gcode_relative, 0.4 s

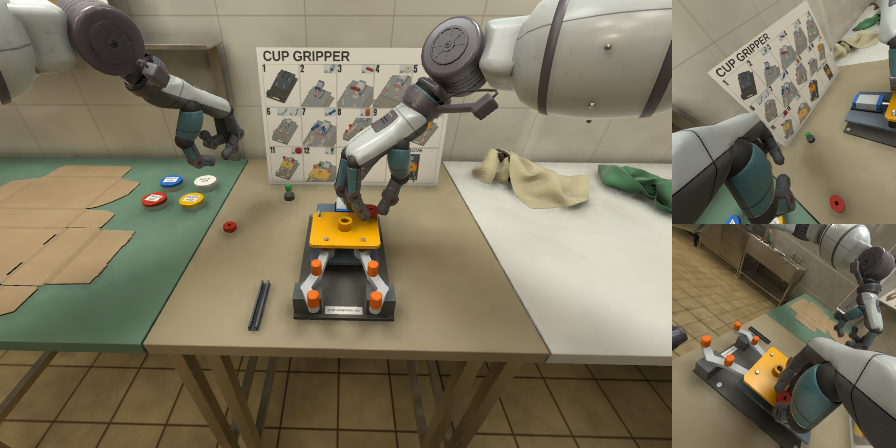R 720 -50 93, -1 -1 -100, -14 99 -1, 15, tips 22 39 153, 34 73 154, 9 76 154. L 822 246 125, 0 0 -100, -87 50 0, 8, tips 24 -38 133, 26 -78 136, 8 -54 93. Base. Camera 265 1 392, 80 2 -60, 2 -100 0

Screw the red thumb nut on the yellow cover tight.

T1 G91 G1 X-1.1 Y1.2 Z0.8 A-0.1 B0.2 C-32.7 S0.1
T2 G91 G1 X0.0 Y0.0 Z0.0 A0.0 B0.0 C0.0 S7.4
